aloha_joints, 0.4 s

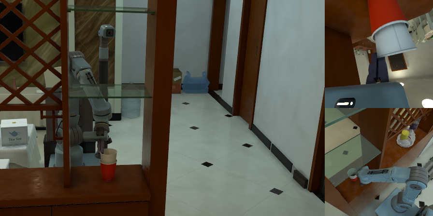R joints -33 3 -5 127 -75 29 91, 486 147 1118, 71 -6 -70, 17 98 9, 2. Torso joints 518. Base. Camera 2190 67 1839, -94 19 -29, 18 98 5
[-0.579, 0.047, -0.081, 2.224, -1.315, 0.500, 1.590, 0.02, 0.518, 0.000, 0.000, 0.000]

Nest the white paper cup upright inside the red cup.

[-0.585, 0.092, -0.090, 2.273, -1.486, 0.462, 1.801, 0.00, 0.518, 0.000, 0.000, 0.000]
